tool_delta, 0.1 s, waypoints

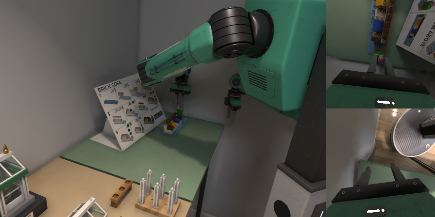R 396 525 1199, 1 100 -1, 3 -1 -100, 60. L 128 513 1321, 0 100 1, -93 0 37, 22. Base. Camera 608, 3 38 92, 100 -7 0

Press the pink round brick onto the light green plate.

R500500500 L499500501500501501500
